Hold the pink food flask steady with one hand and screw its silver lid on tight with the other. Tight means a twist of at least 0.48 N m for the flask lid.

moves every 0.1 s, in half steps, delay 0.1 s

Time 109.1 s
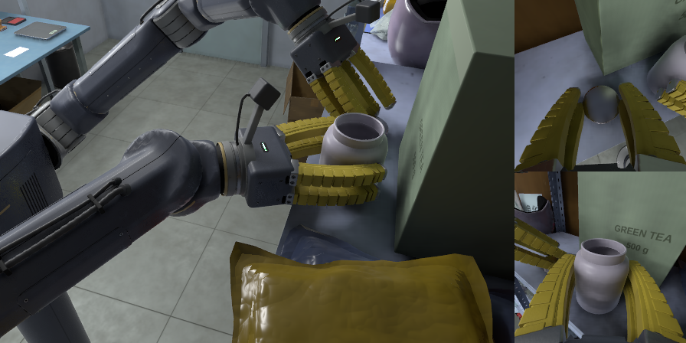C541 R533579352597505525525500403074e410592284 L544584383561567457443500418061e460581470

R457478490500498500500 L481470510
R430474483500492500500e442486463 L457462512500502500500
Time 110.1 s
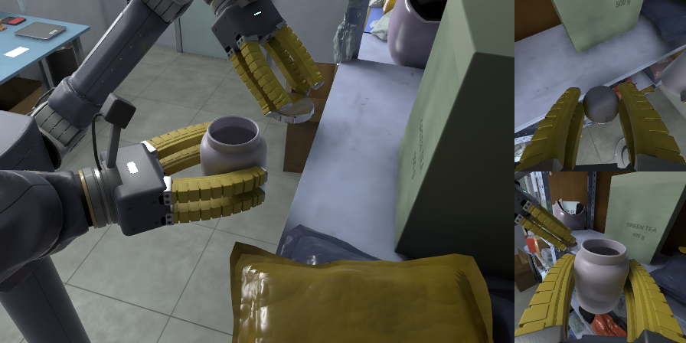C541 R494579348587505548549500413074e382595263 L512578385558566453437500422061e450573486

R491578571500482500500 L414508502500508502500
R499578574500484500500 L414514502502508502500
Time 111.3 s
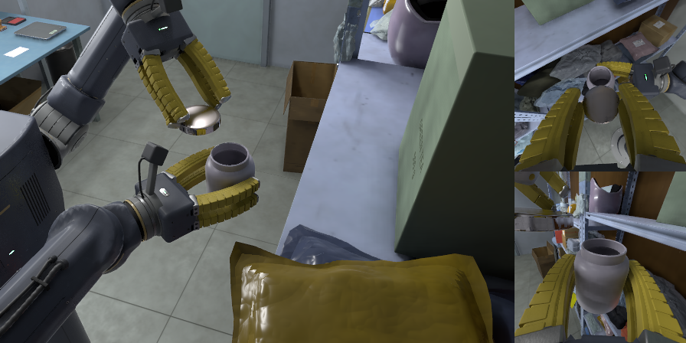C541 R492609376576505565565500424074e404617264 L478585386553567448430500429061e442570500

R500500500 L540508460507500507500
L555512444509500509500
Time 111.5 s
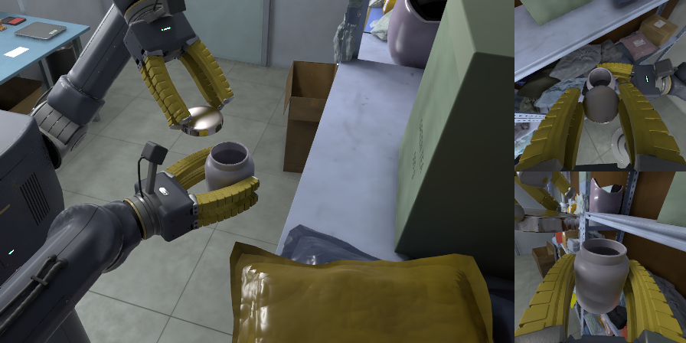C541 R492608376576505565565500424074e404617264 L481586384552568449430500429061e442570498

L555508446509500507500
L544506456507500507500
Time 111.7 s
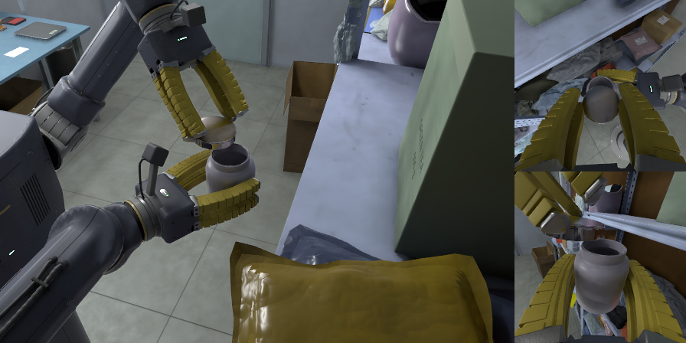C541 R492609376576505565565500424074e404617264 L487587378549572451430500429061e445570491

L533506467505500506500
L518510482
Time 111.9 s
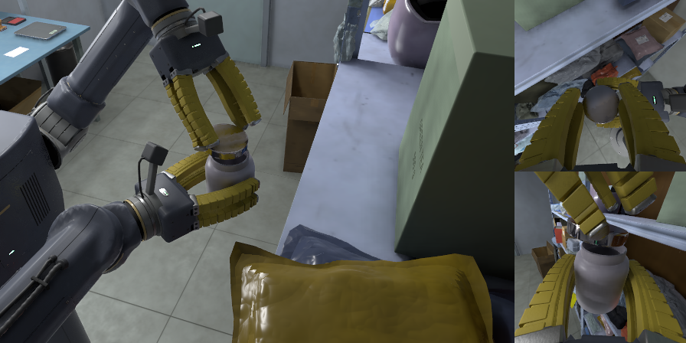C541 R492609376576505565565500424074e404617264 L491588374547575453430500429061e447570484

L506510495
L500512500
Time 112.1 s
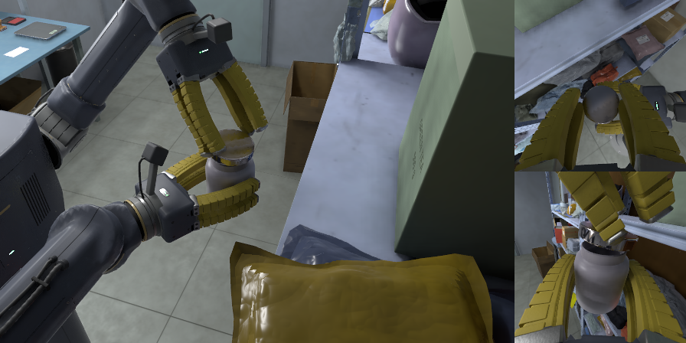C541 R492609376576505565565500424074e404617264 L492589372547575453430500429061e448570480

L500512502
L498510504
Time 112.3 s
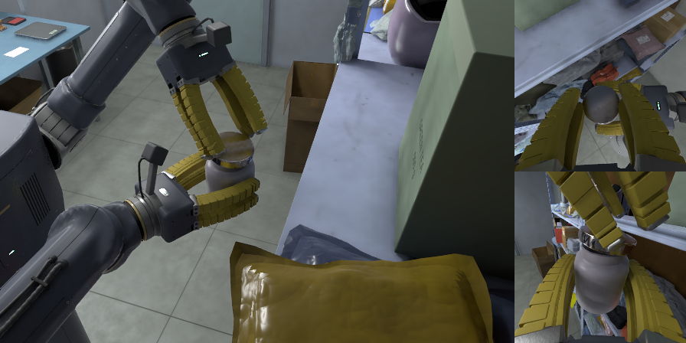C541 R492609376576505565565500424074e404617264 L492590372547575453430500429061e449571481

L495504507
L494502505495500494500
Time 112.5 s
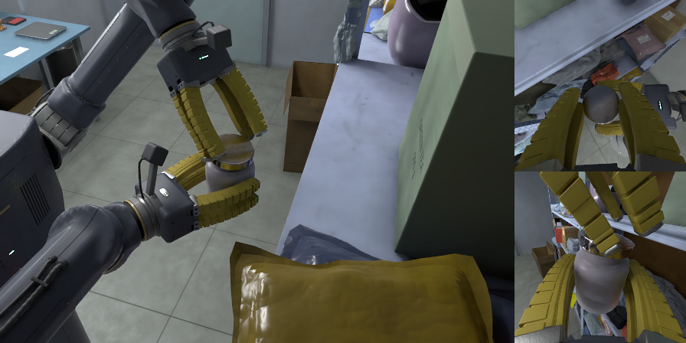C541 R492609376576505565565500424074e404617264 L492591373547575453430500429061e449571482

L496502502491500491500
L498504504489500489500
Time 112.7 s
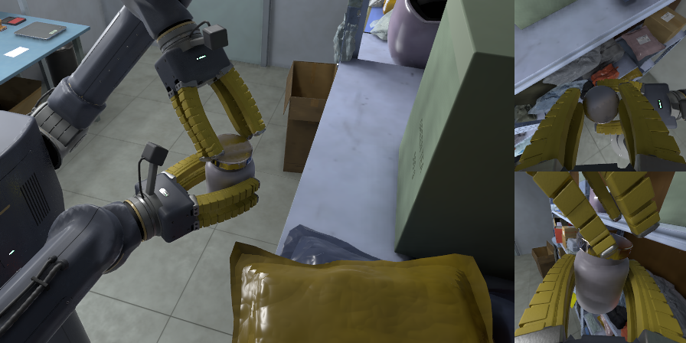C541 R492609376576505565565500424074e404617264 L492591373549573452430500429061e449571483

L498506502489500491500
L498508500493500495500
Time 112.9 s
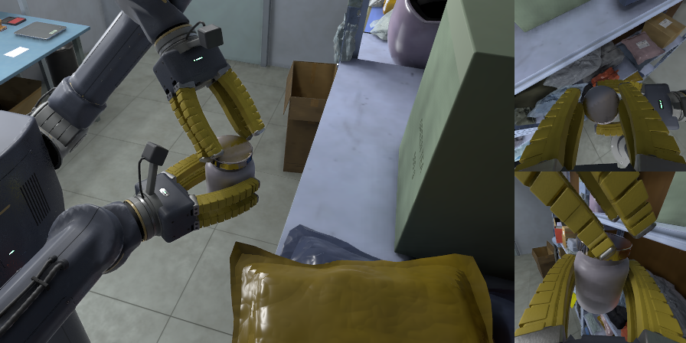C541 R492609376576505565565500424074e404617264 L492591374552569449430500429061e450572486

L500508500
hold
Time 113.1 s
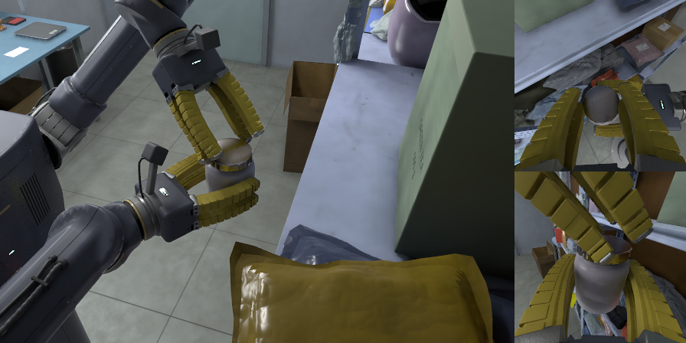C541 R492609376576505565565500424074e404617264 L491592374553567448430500429061e450573488

L500504500
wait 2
L500502500500500500526
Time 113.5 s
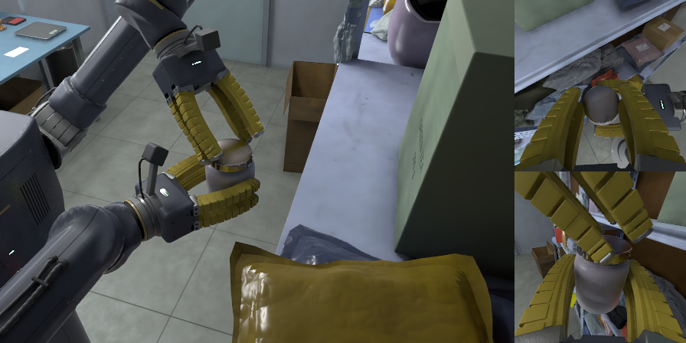C541 R492609376576505565565500424074e404617264 L491592374553567448430499429061e450574488

hold
hold
hold
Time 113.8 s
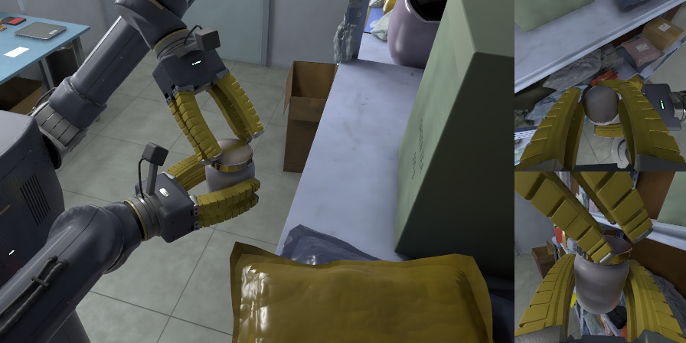C541 R492609376576505565565499424074e404617264 L491592374553567448430499429061e450574488

hold
hold
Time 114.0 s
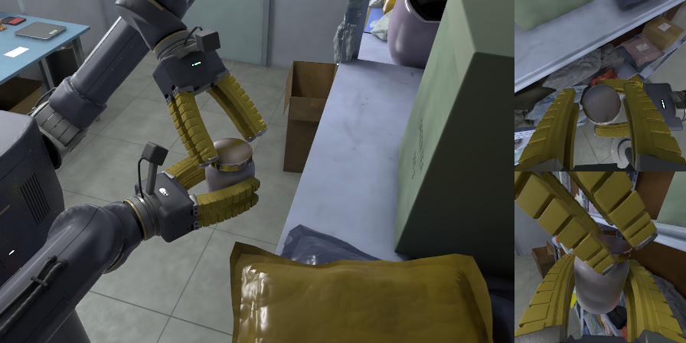C541 R492608376576505565565500424074e404617264 L491593374553567448430499429083e450574488

L500502500501492512500
L500504500503476534500
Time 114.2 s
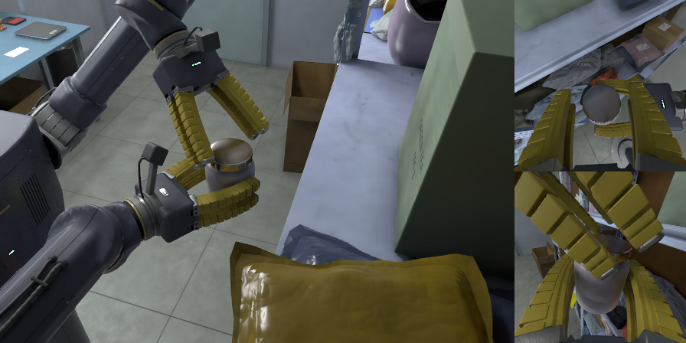C541 R492608376576505565565500424074e404617264 L491593374553567448430499429087e450574488

L498508498501458552500
L498508498498442562500
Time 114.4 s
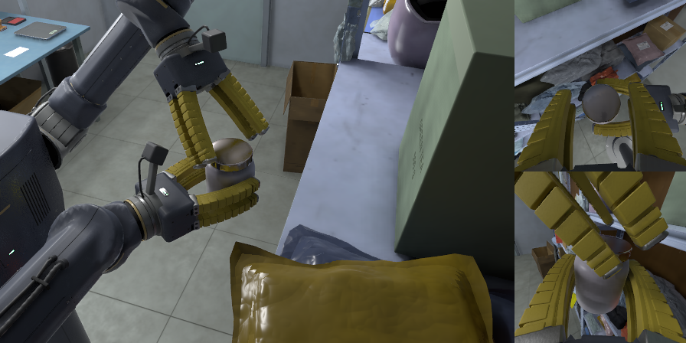C541 R492609376576505565565500424074e404617264 L491593374549573452435493424087e450573485

L498508502496432561500
L498506502495426557500
